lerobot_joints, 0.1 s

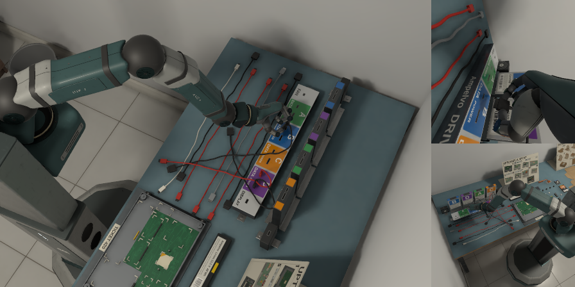R joints 58 71 88 -41 -48, 408 -593 72, -11 -67 -73, 91 -36 19, 7, tips 13 32 106, 19 63 110, 6 45 62. Torso joints 768. Base. Camera -305 -755 1431, 39 23 -89, 38 -92 -7
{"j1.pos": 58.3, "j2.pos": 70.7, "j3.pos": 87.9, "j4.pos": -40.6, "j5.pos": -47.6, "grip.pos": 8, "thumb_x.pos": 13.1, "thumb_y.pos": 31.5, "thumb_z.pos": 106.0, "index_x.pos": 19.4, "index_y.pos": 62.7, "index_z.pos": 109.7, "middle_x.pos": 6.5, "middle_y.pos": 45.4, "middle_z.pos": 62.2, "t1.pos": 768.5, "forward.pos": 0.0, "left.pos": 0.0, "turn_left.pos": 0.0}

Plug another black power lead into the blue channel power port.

{"j1.pos": 58.6, "j2.pos": 70.5, "j3.pos": 86.9, "j4.pos": -37.3, "j5.pos": -38.3, "grip.pos": 0, "thumb_x.pos": 15.5, "thumb_y.pos": 39.9, "thumb_z.pos": 102.2, "index_x.pos": 20.4, "index_y.pos": 50.6, "index_z.pos": 103.3, "middle_x.pos": 6.5, "middle_y.pos": 45.4, "middle_z.pos": 62.3, "t1.pos": 768.5, "forward.pos": -0.1, "left.pos": 0.0, "turn_left.pos": 0.0}
